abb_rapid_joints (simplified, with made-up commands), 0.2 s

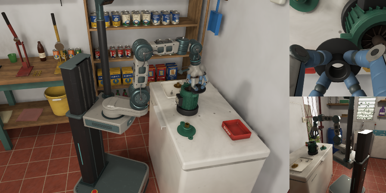R joints -4 -26 -4 102 -1 68 -43, 543 199 248, 20 12 -97, 26 95 17, 32, tips 0 -26 157, 26 0 157, 0 25 158, -25 0 157. Torso joints 581. Base. Camera 589 -1018 927, -25 80 -54, 95 31 1
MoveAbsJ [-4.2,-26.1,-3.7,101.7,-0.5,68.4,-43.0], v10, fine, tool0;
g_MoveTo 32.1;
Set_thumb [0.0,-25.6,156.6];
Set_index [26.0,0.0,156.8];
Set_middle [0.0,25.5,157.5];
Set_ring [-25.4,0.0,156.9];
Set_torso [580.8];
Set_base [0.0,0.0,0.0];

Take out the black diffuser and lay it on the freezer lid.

MoveAbsJ [-0.4,-25.3,-5.8,106.3,0.3,61.2,-48.1], v300, fine, tool0;
g_MoveTo 17.4;
Set_thumb [0.0,-6.6,147.6];
Set_index [-2.6,0.0,140.7];
Set_middle [0.0,-5.5,140.0];
Set_ring [3.3,0.0,140.7];
